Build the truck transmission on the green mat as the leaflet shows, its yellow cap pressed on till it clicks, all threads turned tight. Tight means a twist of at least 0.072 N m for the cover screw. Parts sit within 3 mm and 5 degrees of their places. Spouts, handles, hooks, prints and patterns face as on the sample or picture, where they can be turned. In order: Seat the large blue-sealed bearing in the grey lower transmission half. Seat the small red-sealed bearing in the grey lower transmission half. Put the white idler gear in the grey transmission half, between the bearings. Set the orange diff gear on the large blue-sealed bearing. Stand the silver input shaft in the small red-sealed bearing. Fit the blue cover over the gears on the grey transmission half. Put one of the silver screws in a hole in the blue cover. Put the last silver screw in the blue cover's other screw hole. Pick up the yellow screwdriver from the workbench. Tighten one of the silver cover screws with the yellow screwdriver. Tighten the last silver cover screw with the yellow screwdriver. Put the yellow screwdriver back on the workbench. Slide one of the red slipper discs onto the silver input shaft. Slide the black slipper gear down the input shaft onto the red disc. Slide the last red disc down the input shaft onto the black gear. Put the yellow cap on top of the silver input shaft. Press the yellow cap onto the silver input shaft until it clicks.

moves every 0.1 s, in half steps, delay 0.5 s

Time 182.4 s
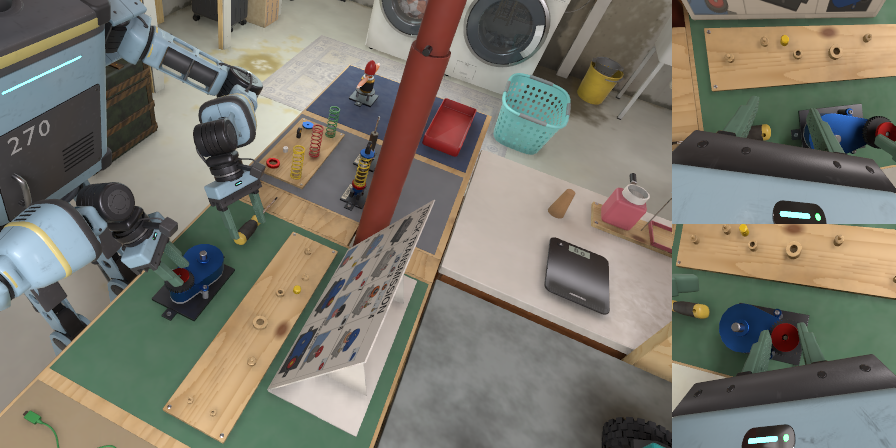C545 R453701392551586500499501400037e386646326 L483697426537587467433500425068e464665519

R500502500500500500513
hold
hold
hold
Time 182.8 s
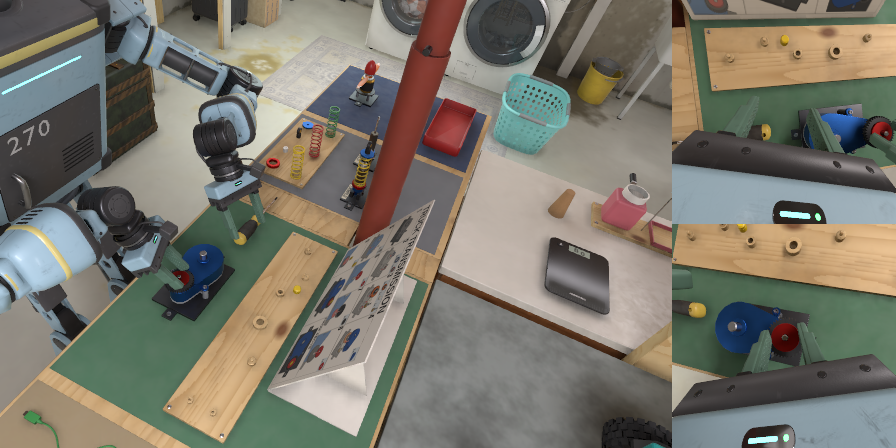C545 R453703392551586500499500400037e386647326 L483697426537587467433500425068e464665519

L502500499500500500466
R500490500 L509504492
R500482497e503482497 L523506484
R497474474498506501500 L539512472499502498500
R492472447500514503500 L552516462
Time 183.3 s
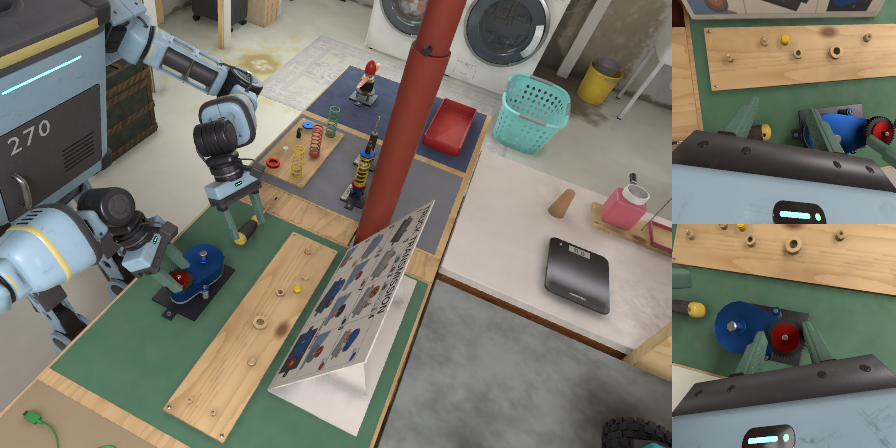C545 R453704392551586500499500400050e386647326 L483697426537587467433500425068e464665519

R489480421501520502500 L564520455499504498500
R487494407501522502500 L570522450497504500500
R486500402500524503500e439486467 L573524447496504498500
R485500401498524501500e441484473 L572524448
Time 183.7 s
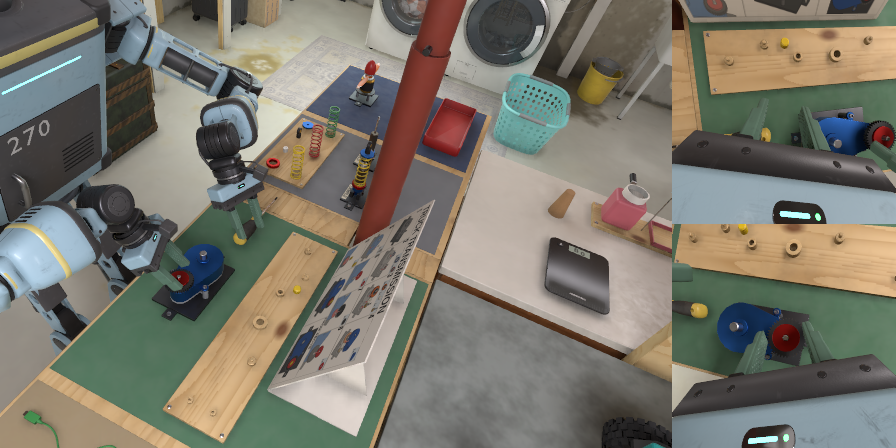C545 R453701391551586499498500400050e385644325 L486698423537587467433500425034e465665516

R486498402500524500500e441486476 L562528456497502497500
R486500402500524500500e447490479 L550534463
R489498408500524500500 L531532477
R489498418500520500500 L511528491
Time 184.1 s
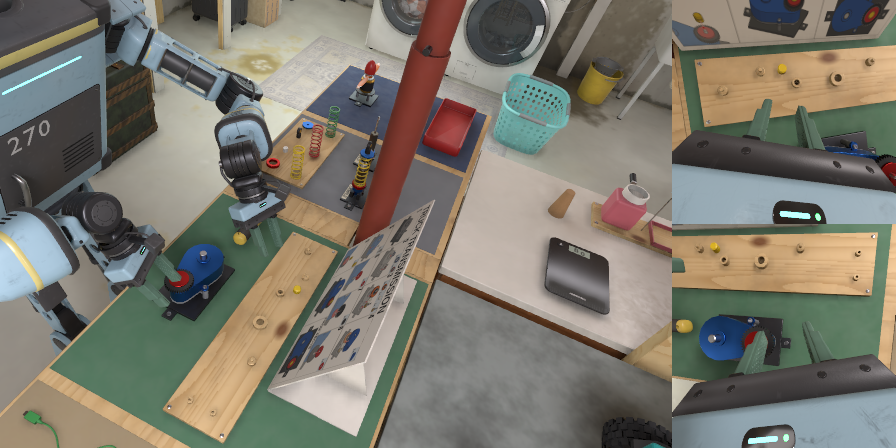C545 R450697373549587492483501401050e373641317 L501703413537586465431499427034e465665506

R491496440499514498500 L503516500
R494500461499510498500
R497500481498506501500
L500500500500502500500
